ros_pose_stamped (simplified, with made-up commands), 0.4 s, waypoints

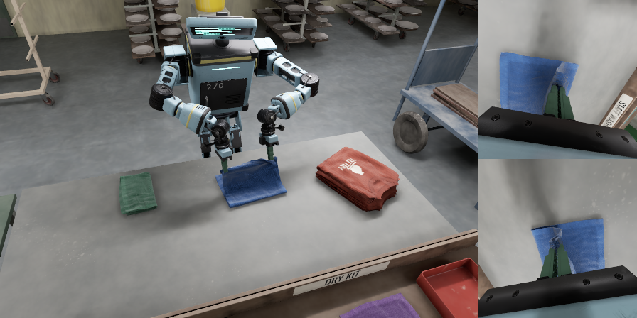R 589 -113 943, 24 4 -97, -96 -12 -25, 4. L 559 128 942, 40 4 -91, 91 11 41, 2. Base. Camera 1690 -373 2004, -72 21 -66, 26 96 3
right_pose: {position: {x: 0.5891, y: -0.1125, z: 0.9426}, orientation: {x: -0.745, y: 0.655, z: -0.079, w: 0.095}}
right_gripper: {position: 0.0038}
left_pose: {position: {x: 0.5587, y: 0.1278, z: 0.9421}, orientation: {x: 0.648, y: 0.732, z: 0.152, w: 0.141}}
left_gripper: {position: 0.0022}
base: {forward: 0.0000, left: 0.0000, turn_left: 0.000}

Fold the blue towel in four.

right_pose: {position: {x: 0.5653, y: -0.1147, z: 0.9145}, orientation: {x: -0.754, y: 0.657, z: -0.017, w: 0.023}}
right_gripper: {position: 0.0039}
left_pose: {position: {x: 0.5297, y: 0.1264, z: 0.9143}, orientation: {x: 0.650, y: 0.744, z: 0.117, w: 0.102}}
left_gripper: {position: 0.0000}
